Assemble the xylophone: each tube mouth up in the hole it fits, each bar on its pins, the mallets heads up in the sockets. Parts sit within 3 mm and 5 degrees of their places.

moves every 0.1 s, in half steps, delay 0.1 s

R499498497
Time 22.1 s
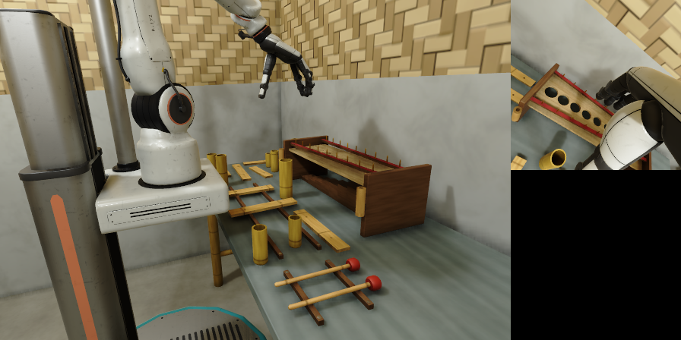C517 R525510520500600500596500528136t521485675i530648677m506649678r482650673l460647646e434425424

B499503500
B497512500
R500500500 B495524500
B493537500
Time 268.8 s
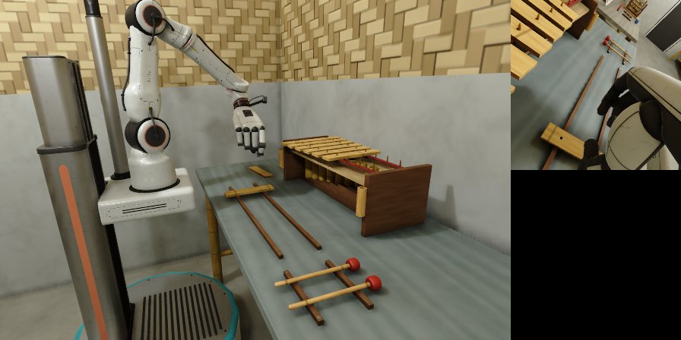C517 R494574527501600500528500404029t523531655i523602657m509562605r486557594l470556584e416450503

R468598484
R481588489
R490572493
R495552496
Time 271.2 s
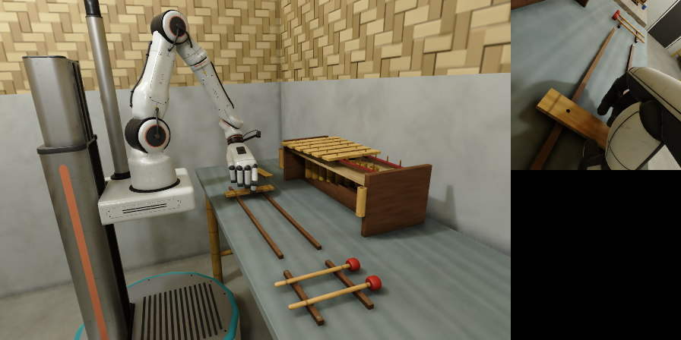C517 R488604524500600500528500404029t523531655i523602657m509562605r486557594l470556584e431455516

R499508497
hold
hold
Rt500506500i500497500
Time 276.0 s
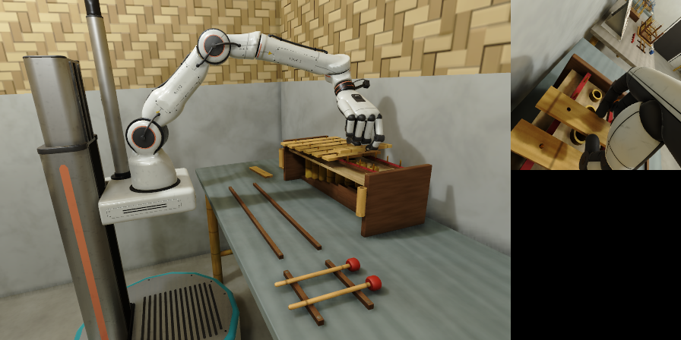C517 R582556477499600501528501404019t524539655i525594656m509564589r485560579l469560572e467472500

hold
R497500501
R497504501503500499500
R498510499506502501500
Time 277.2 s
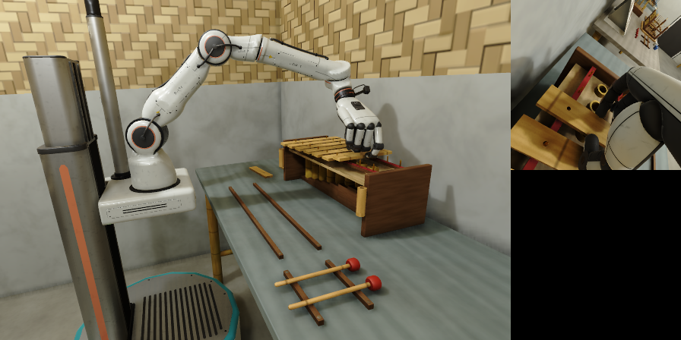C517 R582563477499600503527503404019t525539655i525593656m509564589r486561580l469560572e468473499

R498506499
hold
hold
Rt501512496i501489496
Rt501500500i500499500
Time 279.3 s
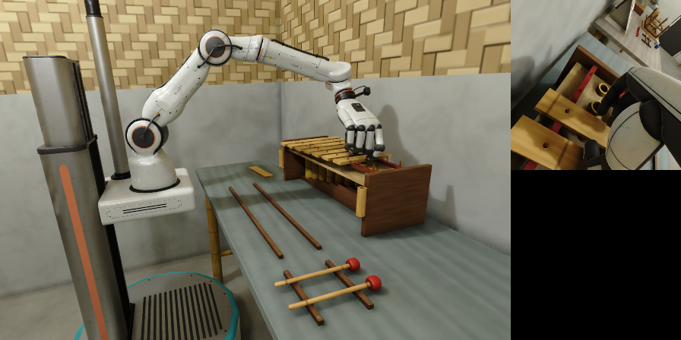C517 R582562477499600504527504404031t522529655i524600657m509562605r486557594l470556584e468473499

R490446513t501503500l500499501
R475446533t501503500i500501500
R460454557
R450466574
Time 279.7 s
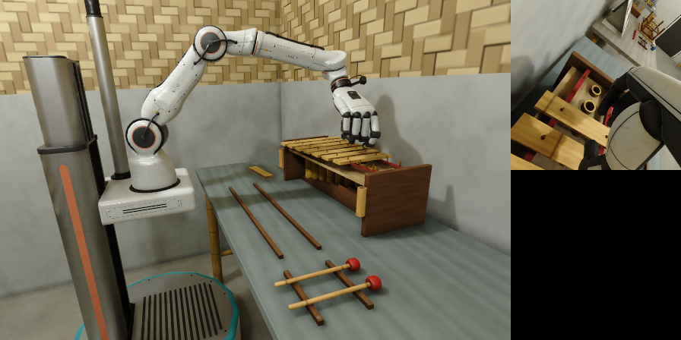C517 R577552484500600504528504404029t523531655i524601657m509562605r486557594l470555585e462468501

R447478575
R451490572501508503500
R457496562501522503500
R456498564501536503500
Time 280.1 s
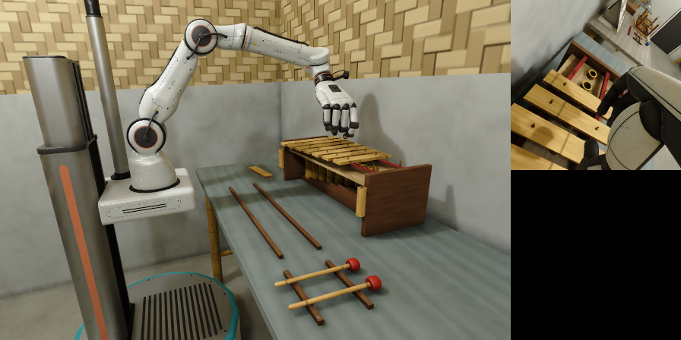C517 R567549499500600503521503402029t523531655i524601657m509562605r486557594l470555585e456465506

R446500577499548502500
R440502587498552504500
R437506592500550504500
R437508592500544504500
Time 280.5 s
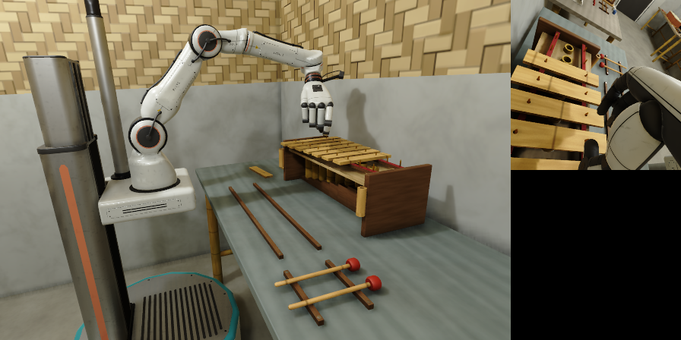C517 R556549517502600502484502401029t523531655i524601657m509562605r486557594l470555585e459468514

R437510592500540504500
R436510594503538503500
R437510592503534503500
R435512594500534504500
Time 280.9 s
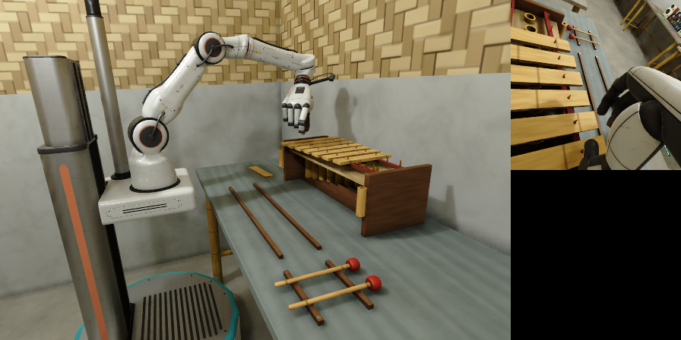C517 R542551538502600502457502410029t523531655i524601657m509562605r486557594l470555585e459472522

R435516592500536504500
R436520590501538503500
R436522590503542503500
R438528591503546503500
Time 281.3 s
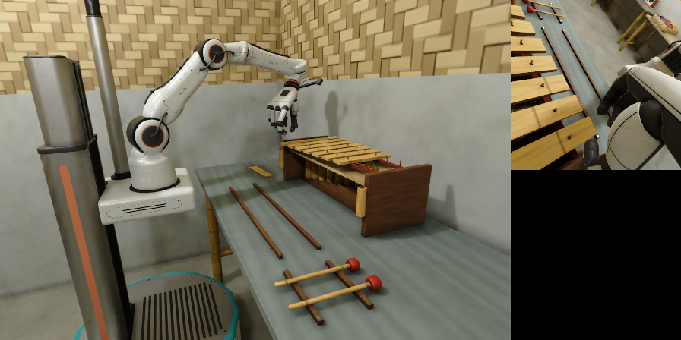C517 R529554557501600500434501425029t523531655i524601657m509562605r486557594l470555585e460476530

R439534589501550503500
R443538580501550503500
R448540573503546503500
R453544567504532502500
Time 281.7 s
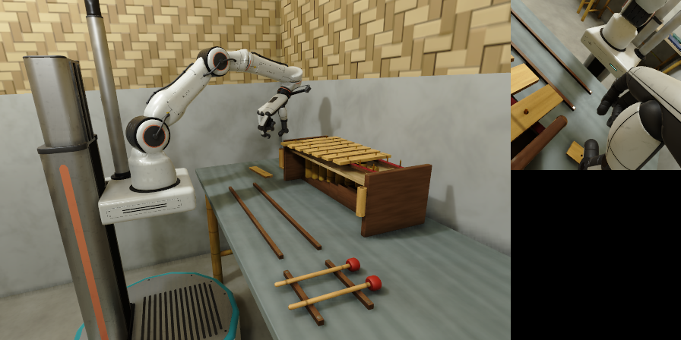C517 R517562575500600498412500453029t523531655i524601657m509562605r486557594l470555585e462482536

R453556567
R453568567504504500500
R458578560
R464590552
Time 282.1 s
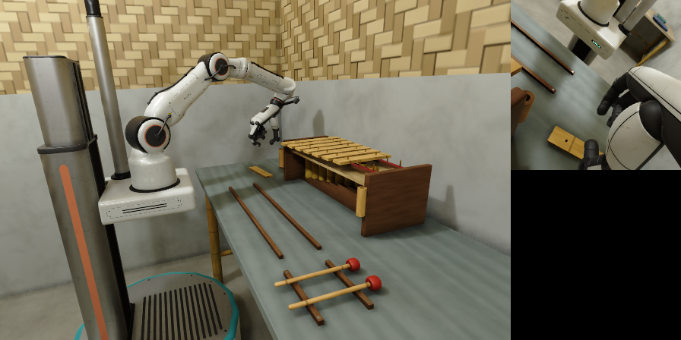C517 R508577590501600498409500459029t523531655i524601657m509562605r486557594l470555585e461487543

R471598540
R480596526
R487584514
R492568508
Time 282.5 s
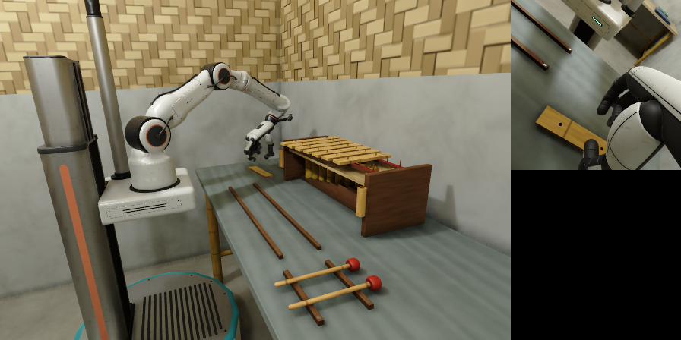C517 R503597596500600498409500459029t523531655i524601657m509562605r486557594l470555585e462495549

R497546503
R498526499
R499510497
R499502497502500501500
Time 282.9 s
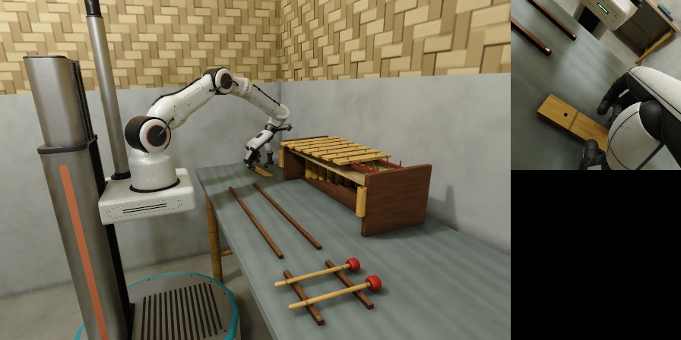C517 R503604597500600500409500459029t523531655i524601657m509562605r486557594l470555585e463498550

R501498498
hold
hold
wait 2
R499502497
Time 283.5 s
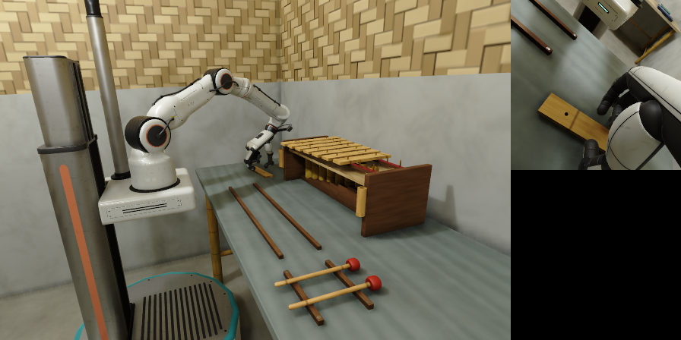C517 R503604597500600500409500459029t523531655i524601657m509562605r486557594l470555585e463498550

R499508497
R499510497
R499508497
R498508499
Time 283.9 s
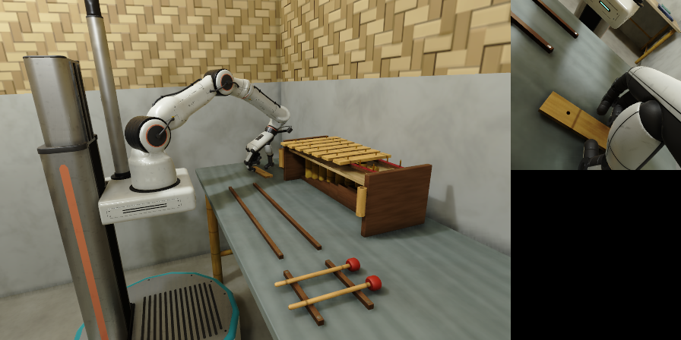C517 R503606597500600500409500459029t523531655i524601657m509562605r486557594l470555585e464499550

R498508499
R498508499
R499508497
R499506497
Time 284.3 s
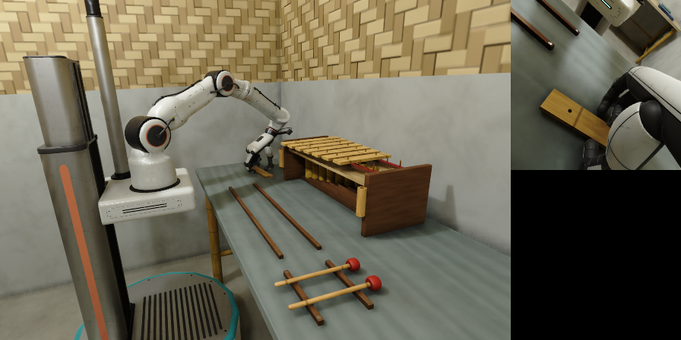C517 R503609597500600500409500459029t523531655i524601657m509562605r486557594l470555585e464500551

hold
hold
Rt501505499i500494500
Rt501511499i501489500
Rt500502499i500498499r500500499l500500499
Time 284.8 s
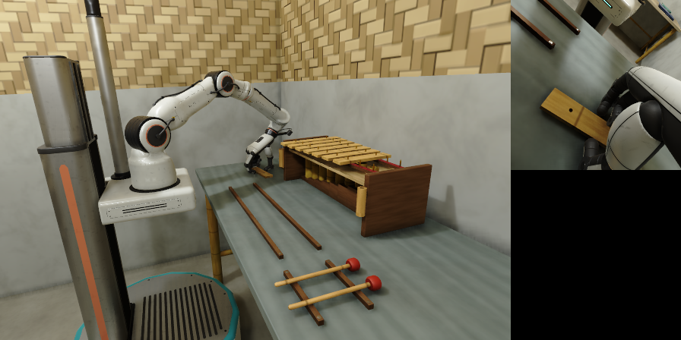C517 R503609597500600500409500459021t524536655i524595656m509562605r486557594l470555585e464500551

Rt501509498i502492497m500500497r500500496l501501497
Rt502516494i503485493m500499495l501501496
Rt502521492i503480491r500500496l501501496
Ri503481492m500500495r500500496l501501496
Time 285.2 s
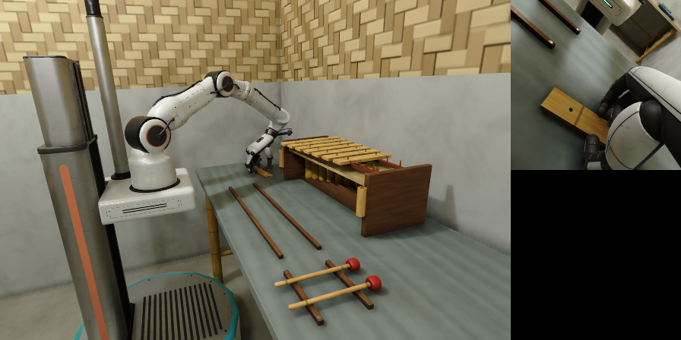C517 R503609597500600500409500459017t524539654i524594655m509561601r486557590l470556581e464500551

Rt502521492i503480492m500500495r500500496
Rm500500496r500501496l500501497
Rm500500496r499501496l500501497
Rm500500496r499501496l500501497
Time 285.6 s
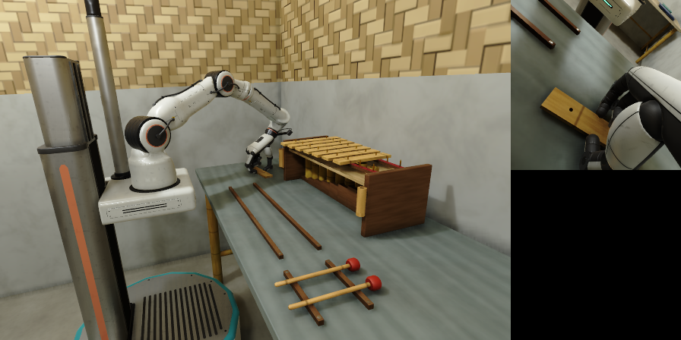C517 R503609597500600500409500459017t524539655i524594656m509561595r486558585l470558576e464500551

R499490497m500500496r499501496l500501497
R499476497m500501497r500501497l500501497
R499462497
R498456495500498500500i504480491m500502498r500502498
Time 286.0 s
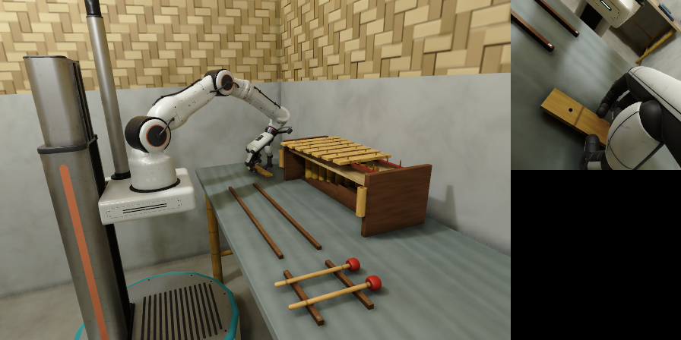C517 R503605597500600500409500459018t524539655i524594656m509562591r486559581l469559573e463498550

R497444488499496502500
R496428481497494501500
R495410476497492501500
R496398470497490501500
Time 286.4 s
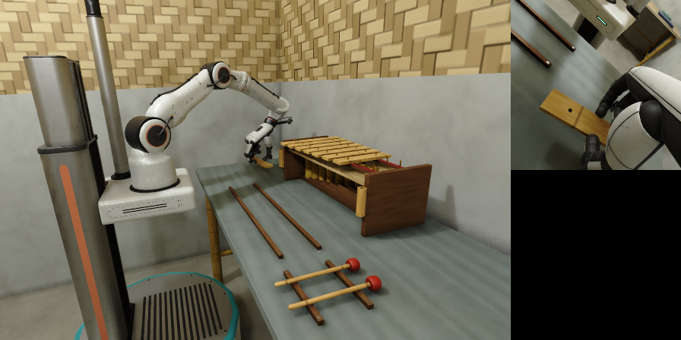C517 R503590594500600500411500455018t524539655i525594656m509563590r486560580l469559572e460489546

R502396461499490502500
R507398455499492502500
R514400445500490500500
R519406436503488499500
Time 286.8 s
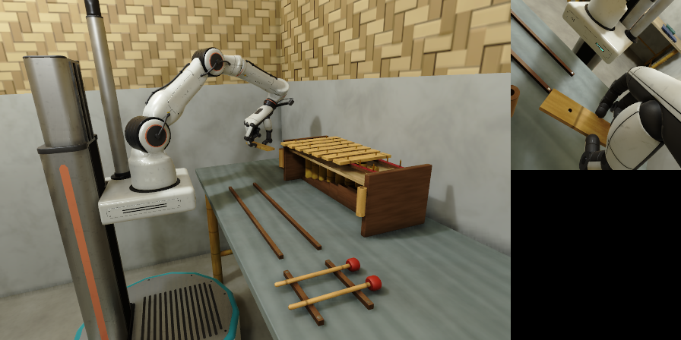C517 R504568584500600502414501448018t524539655i525594656m509563589r486560580l469559572e455478538

R528418427505486498500
R537428420506482496500t503521491m500501499r499501499
R543436414505480493500
R546446411505480493500
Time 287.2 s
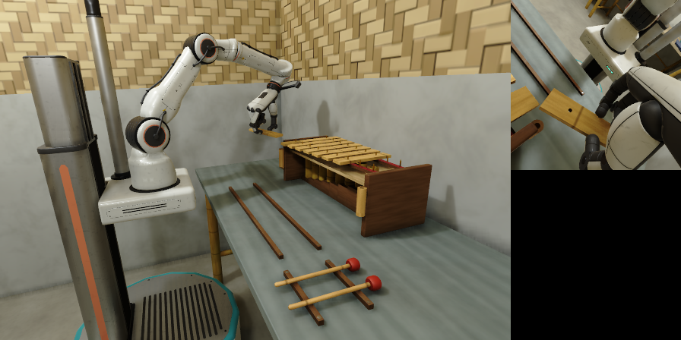C517 R512552569502600508422507438019t524539655i525594656m509564589r485561579l469559572e451468528

R552456407505478493500
R557466405503476493500
R560476404503474493500
R563482403501474492500
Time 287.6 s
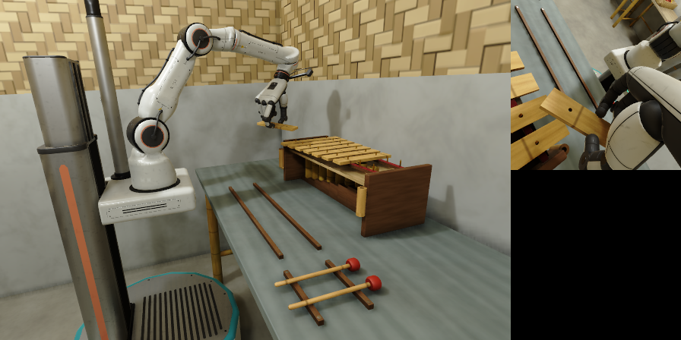C517 R524545549505599515435514426019t524539655i525594656m509564589r485561579l469559572e449463518

R562488405501472494500
R564494406499468493500
R565498406499470493500
R565500406499474493500
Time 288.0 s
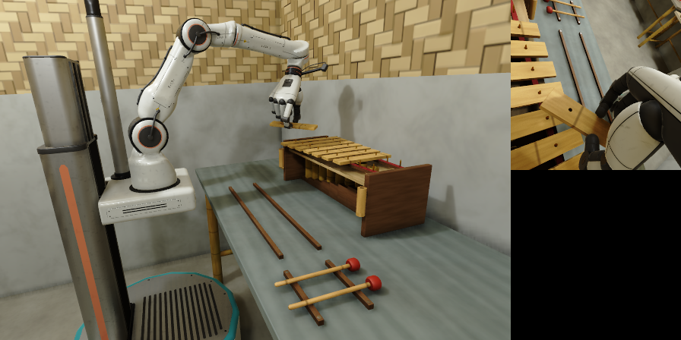C517 R537543530505598517453518414019t524539655i525594656m509564589r485561579l469559572e450462512

R568502405496474494500
R566504409495472496500
R569506408493468495500
R566506409494468493500
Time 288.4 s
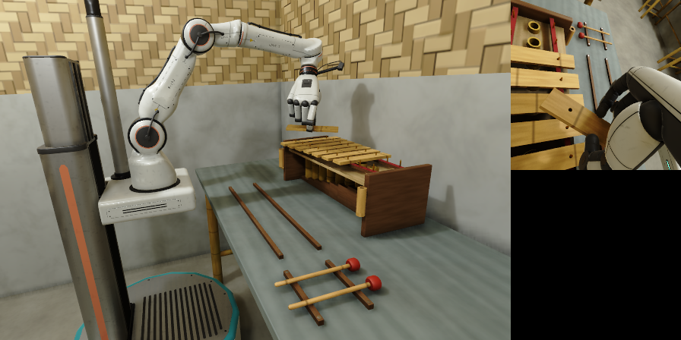C517 R552545510503599517473517405019t525539655i525594656m509564589r485561579l469559572e454464507

R566506409493468495500
R566508409492468494500
R567512412489468495500
R567512412489468495500
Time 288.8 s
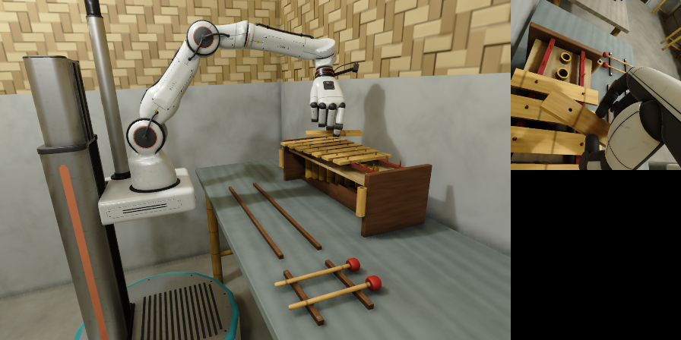C517 R566547491501599513497513401019t525539655i525594656m509564589r485561579l469559572e460467502

R568516410489468495500
R566516411486470496500
R559520421486472496500
R551524435489474495500
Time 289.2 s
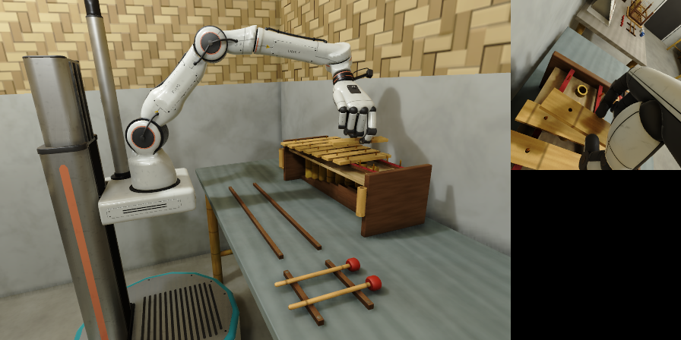C517 R580551472498600505520505402019t525539655i525594656m509564589r485561579l469559572e467472497

R537526451491482496500
R524524467493490495500
R512516483495496496500
R503506493
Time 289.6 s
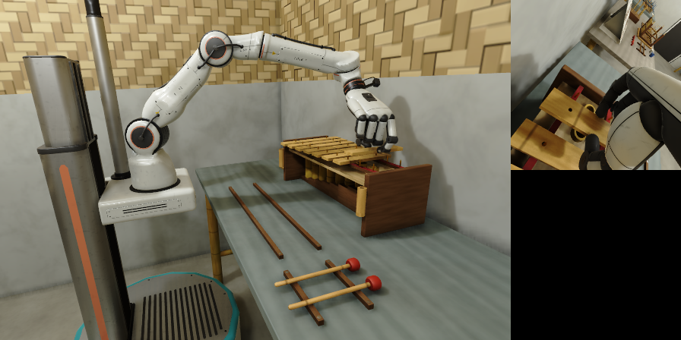C517 R586556464499600500529501404019t525539655i525594656m509564589r485561579l469559572e469475495

Rt503522490
hold
hold
R497506501501500498500
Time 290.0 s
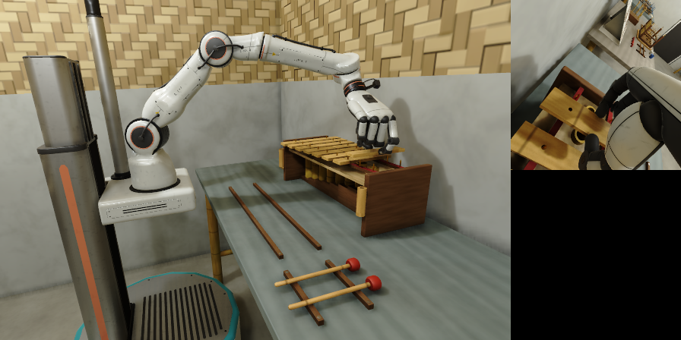C517 R586556464500600500529500404019t525539655i525594656m509564589r485561579l469559572e469475495

R496514500502498496500
R496516498
R496510498
R498512499
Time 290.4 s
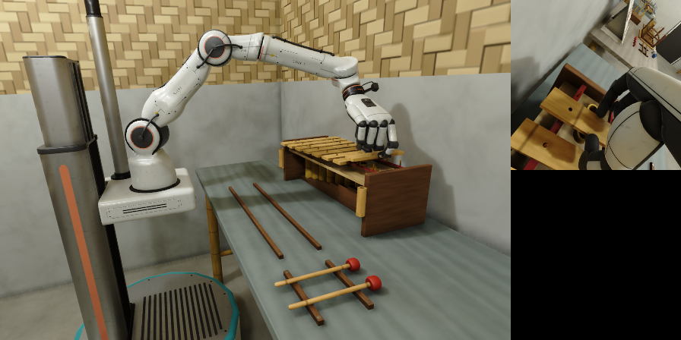C517 R586560464501600501530500404019t525539655i525594656m509564589r485561579l469559572e469474495

R497514501
R497514501
R498514499
R498510499
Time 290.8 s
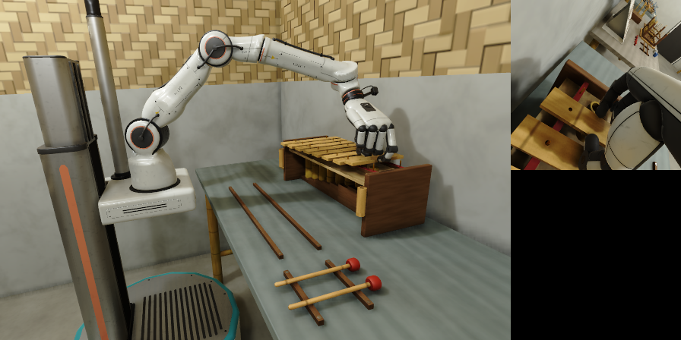C517 R586563464501600501530500404019t525539655i525594656m509564589r485561579l469559572e469475495

hold
hold
Rt501511495i501490496
Rt499500500i500499500l500500501
Rt500499500i500501500l500500501
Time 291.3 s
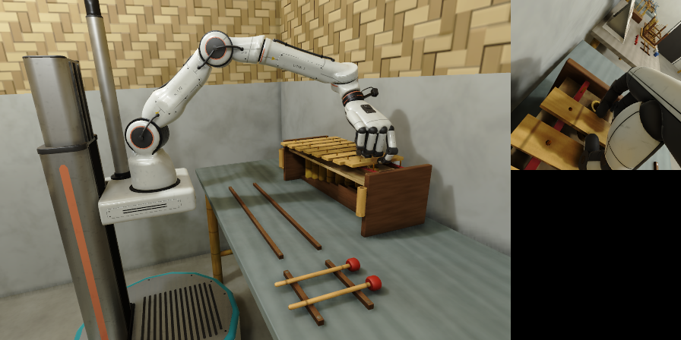C517 R586564464501600501529500404019t525539655i525594656m509564589r485561579l469559572e469475495

Rt500498500i500502500l501500500
Rt500497500i500502500l501500500
Rt500496501i500503500
Rt499493502i499504500m500498506r500498505l501498503
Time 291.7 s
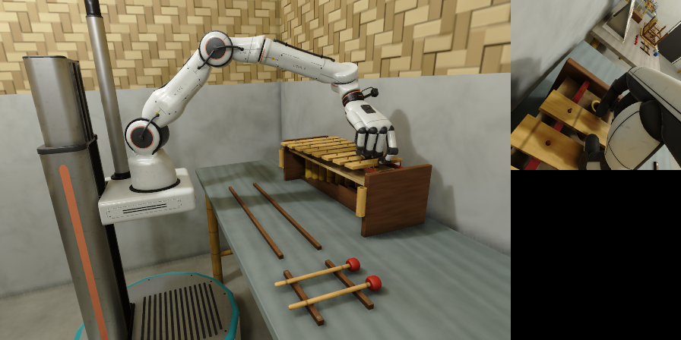C517 R586564464501600501529500404022t525538654i525597656m509564589r485561579l469559572e469475495

Rt498493502m500497510l500498504
Rt498492501i499502500m500497511r500498510l501497508
Rt498493500m500500509l501499505
Rm500501506r500500505
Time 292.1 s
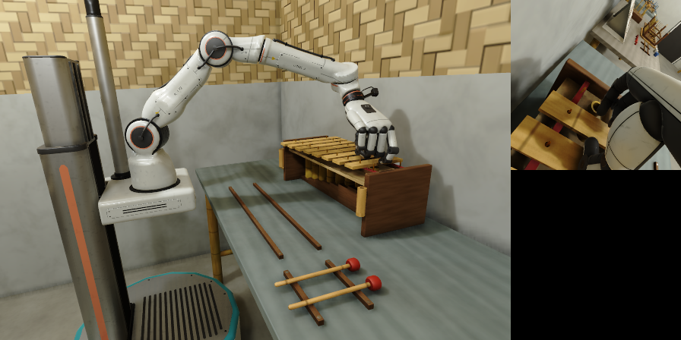C517 R586563463501600501529500404027t524533654i524600656m509561601r485558589l469556580e469475494

Rm500501504r500500503l501500502
Rr500500503l501500502
Rt499497502l501500502
Rr500499502l500500502
hold
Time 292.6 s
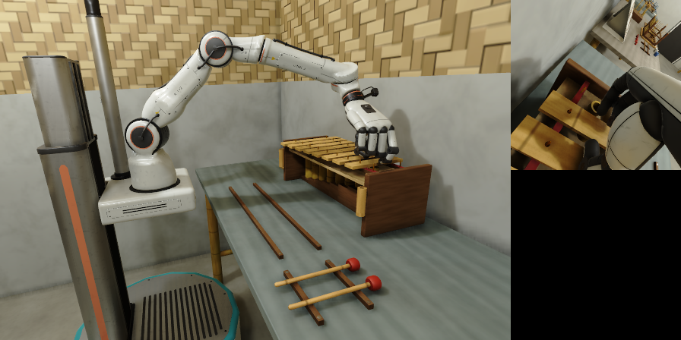C517 R586563463501600501529501404028t523532654i524600656m509562605r486557593l469556584e469475494

hold
R497488501l501500501
R497474503
R498468504t501501500
R497470507500498500500t501502500i500501501
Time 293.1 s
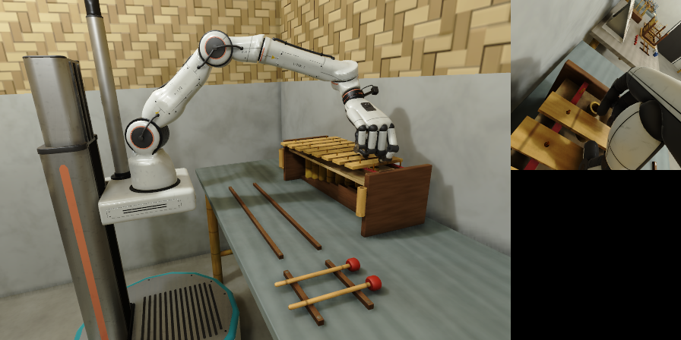C517 R586560464501600501529500404031t522529656i524600656m509562605r486557594l470556584e469474495

R491470520501494503500
R486466537501488503500t500501500
R480464561500480504500
R471464579502474505500
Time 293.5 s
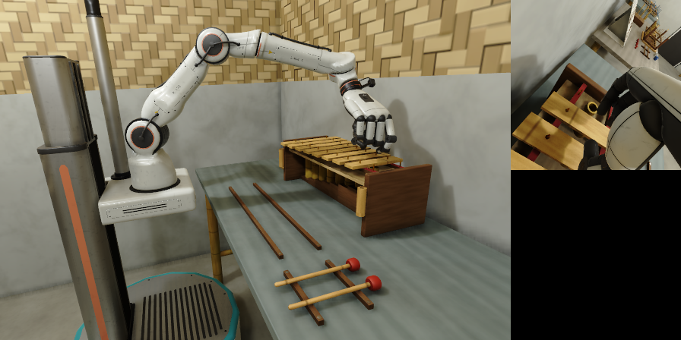C517 R584554470500600501536501407029t523531655i524601657m509562605r486557594l470556585e464470497

R467470595504468506500
R465474598504466506500
R465476603504464506500
R464478600502466505500
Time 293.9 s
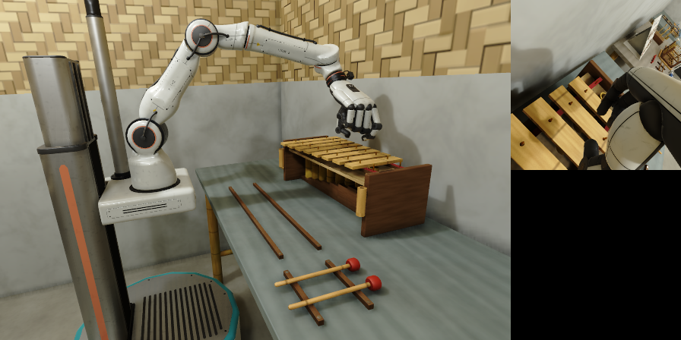C517 R577548490495600502557504418029t523531655i524601657m509562605r486557594l470556585e455463502

R463480604502466505500
R464482602505466504500
R463482604505462502500
R464482602504462502500
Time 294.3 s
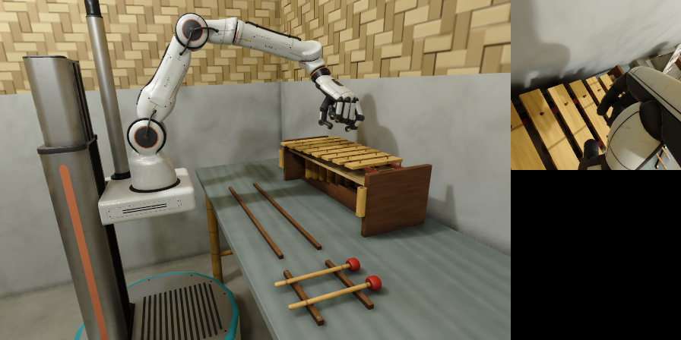C517 R569544513492600501576507435029t523531655i524601657m509562605r486557594l470556585e446459505

R463484604504466502500
R463488604504468502500
R464490602503466499500
R464494602503464499500
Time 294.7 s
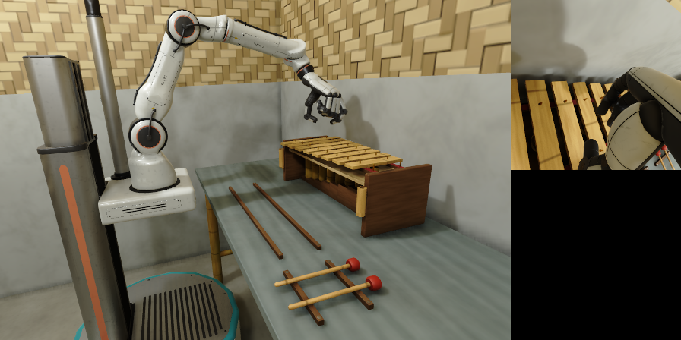C517 R562541535491600499590507457029t523531655i524601657m509562605r486557594l470556585e440456508

R463498604503462499500
R462508601503464497500
R462516601502466496500
R463524599500468496500
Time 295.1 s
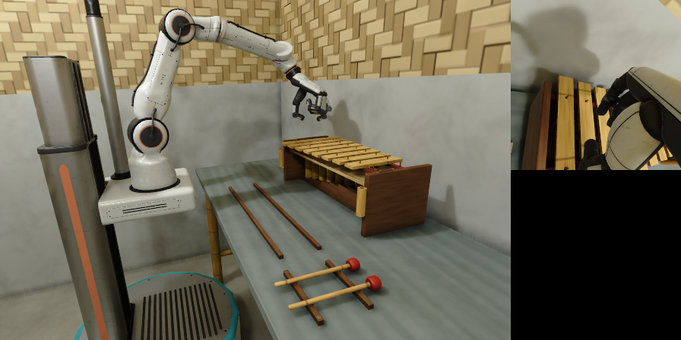C517 R554542558494600497599506484029t523531655i524601657m509562605r486557594l470556585e436455512

R464538596501468494500
R467550590501470494500
R468564582501474494500
R471576575502478495500
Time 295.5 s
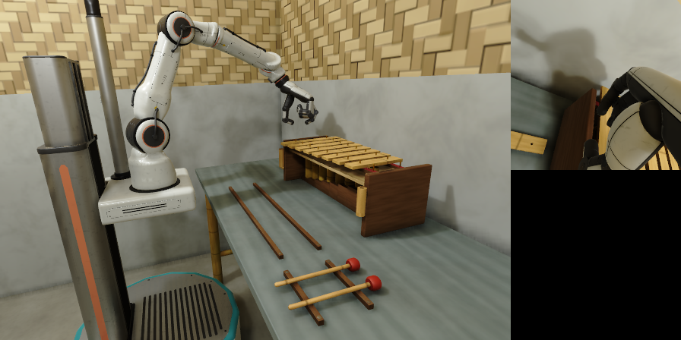C517 R547551579499600493600501507029t523531655i524601657m509562605r486557594l470556585e436457517

R477586562502480495500
R480594550504482495500
R485602539503486497500
R487604529505488498500
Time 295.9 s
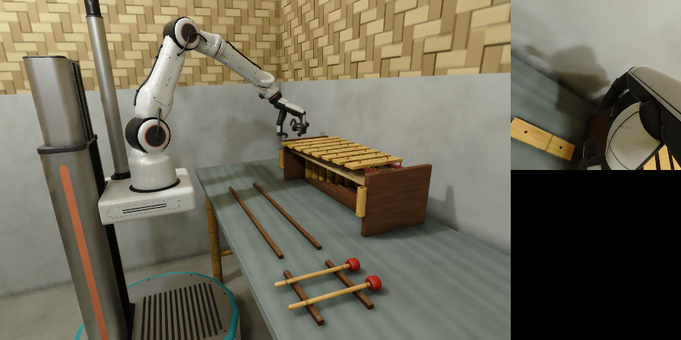C517 R543570592503600493598498522029t523531655i524601657m509562605r486557594l470556585e440461524

R491606520506492501500
R495606511507494503500
R499594506509496504500
R499578502507498503500
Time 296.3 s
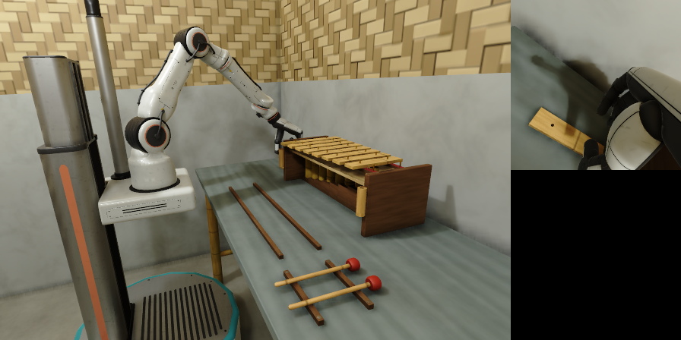C517 R541593597502600496596499528029t523531655i524601657m509562605r486557594l470556585e448468531

R500556500505500502500
R500538500
R501516498
R499504497
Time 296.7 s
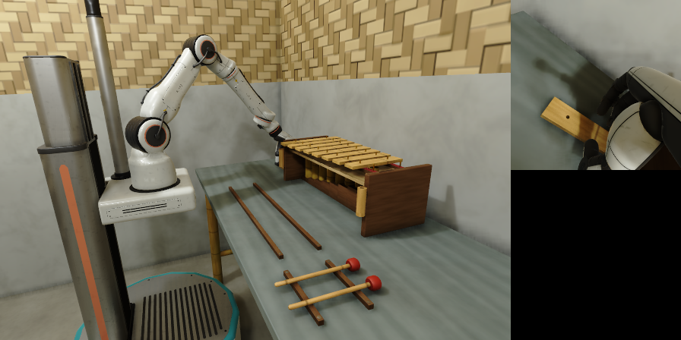C517 R541604598500600499596500528029t523531655i524601657m509562605r486557594l470556585e451471534

R499498497502500501500
hold
hold
hold
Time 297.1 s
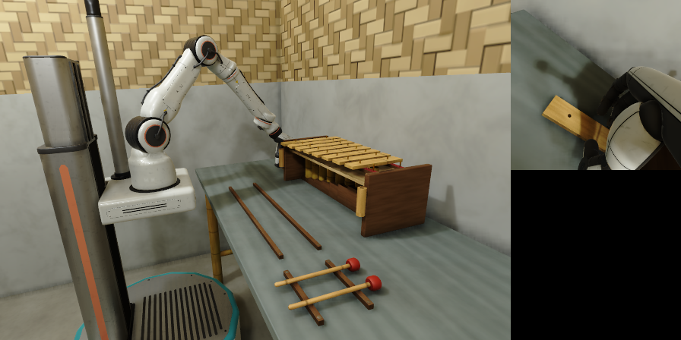C517 R541604598500600500596500528029t523531655i524601657m509562605r486557594l470556585e451471533

hold
hold
R501496498
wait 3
R499500497
R497506497501500498500
